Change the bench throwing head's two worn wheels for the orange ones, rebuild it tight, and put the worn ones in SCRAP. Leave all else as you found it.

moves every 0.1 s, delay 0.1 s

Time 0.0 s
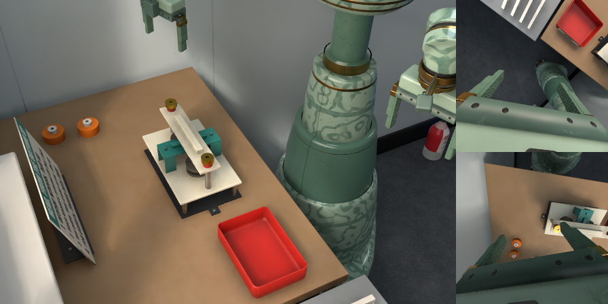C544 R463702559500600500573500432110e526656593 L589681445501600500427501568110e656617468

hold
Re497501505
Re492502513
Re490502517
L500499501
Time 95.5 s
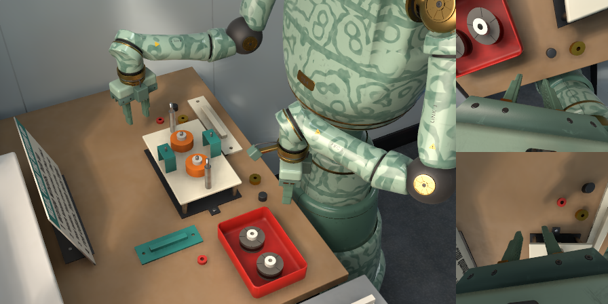C544 R443749543499600500579501562040e512700562 L535755478499600499513501599040e596696436

B501511427
B501510431
B501509438
B501509444
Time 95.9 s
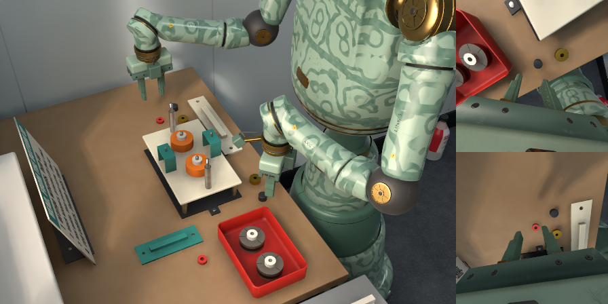C544 R451749566499600501590501544040e523700571 L528755483499600499534501594040e577696429

B501508452
B501506459
B501505468
B500503477
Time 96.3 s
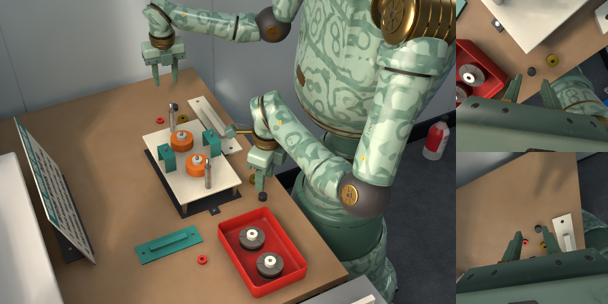C544 R458749580499600501595501531040e531700575 L523755487499600499546501589040e563696427

B500502486
hold
hold
hold
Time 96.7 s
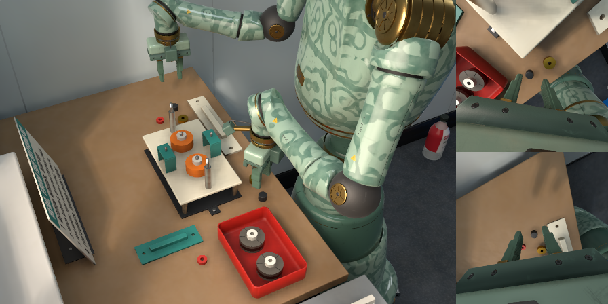C544 R461749583499600501596501528040e533700576 L522755489499600499550501587040e559696427

hold
hold
R506510489499500500497 L502510499500500499500
R510520478499500500497 L504519497
R510525478499500500500 L504515497
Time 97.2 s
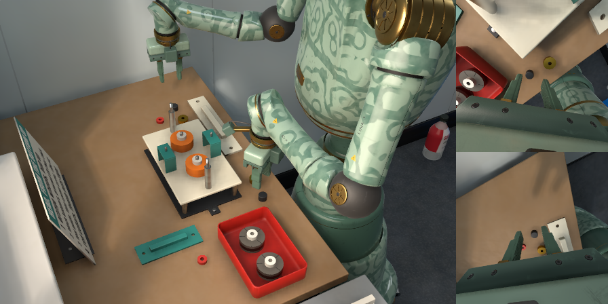C544 R461751582499600500596501528037e534700575 L522756489499600499549501587040e559697427

R507522486
R504514494 L500500501
hold
hold
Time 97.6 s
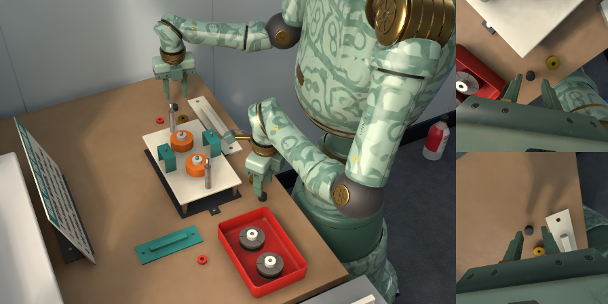C544 R464759575499600499596501528037e537701569 L523760488500600499549501587040e560697427

hold
hold
R500500500
R498505497 L501505499499500500500
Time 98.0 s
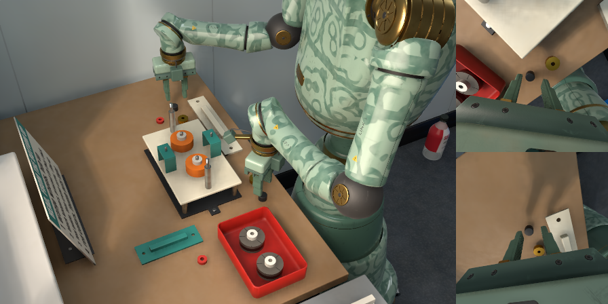C544 R464759575499600499596501528037e537701569 L523760488500600499549501587040e560697427

R495513492499500499500 L501515496499500499500
R495518491 L501520496
R497518495 L501519498
R500514499 L501513500
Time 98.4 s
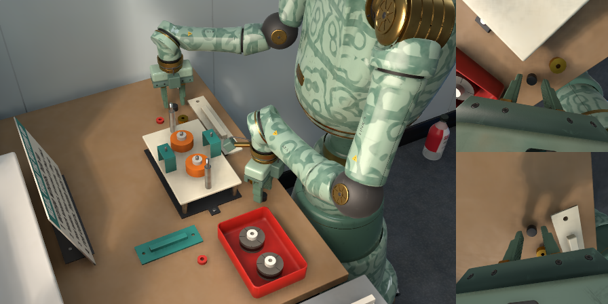C544 R463765573500600499596500528037e535700567 L523766487501600498550501587040e561697428

R500506500
R500501500
hold
R500500500500500500463 L500500499500500500460
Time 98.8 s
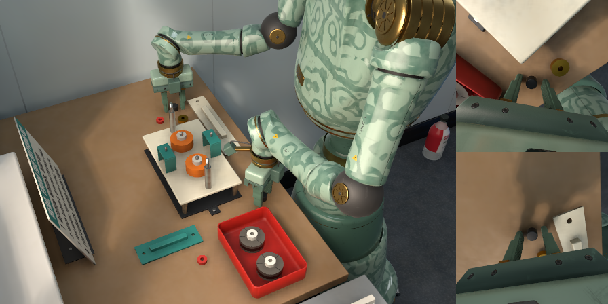C544 R463768573500600499596501528037e534699567 L524769487501600498550501587040e561698428

hold
hold
hold
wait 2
L498485501
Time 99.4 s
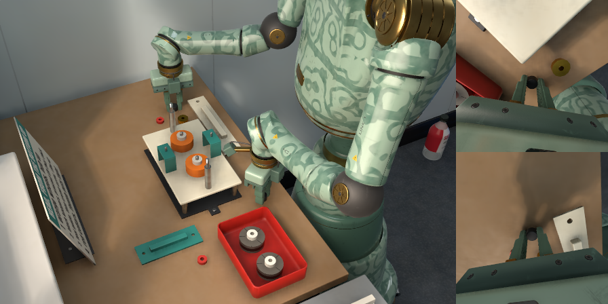C544 R463768573500600499596501528021e534699567 L523769487501600498550501587021e561697428

L494471502
L484463505
L475461509
L465463512499501500500
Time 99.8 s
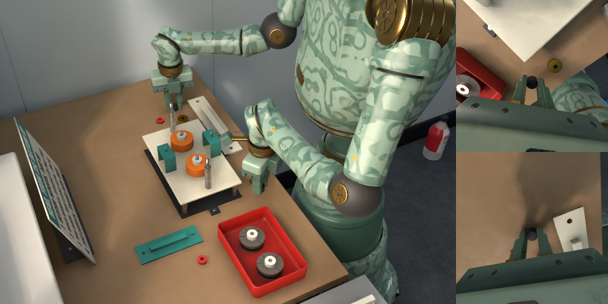C544 R463768573500600499596501528021e534699567 L520759488501600499549501587021e559697428

L460468514
L458471515500501500500
L457473515500501500500
L456473514500502500500
